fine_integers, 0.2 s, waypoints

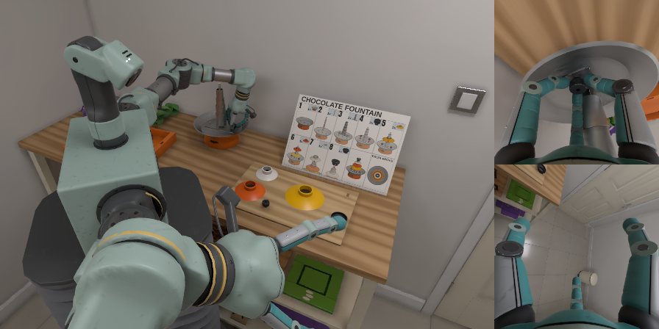R 258 -403 447, 80 19 -57, 46 -81 36, 142, tips 0 -82 147, 71 41 147, -71 41 147. L 463 597 94, -19 17 -97, -60 -80 -2, 25, tips 0 22 146, 14 -13 144, -18 -9 144. Camera 103 -636 820, 26 76 -59, 95 -32 0
25833,-40339,44655,25370,9222,13989,14210,0,-8181,14669,7075,4072,14674,-7074,4072,14674,46272,59743,9449,-28602,9499,3647,2522,0,2177,14644,1439,-1333,14401,-1832,-910,14395

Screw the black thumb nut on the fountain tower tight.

25827,-40369,44650,25370,9218,13984,14210,0,-8180,14669,7073,4070,14675,-7073,4070,14675,46175,59682,9415,-27411,13307,3862,2653,0,1744,14642,1741,-1007,14640,-2279,-1275,14646
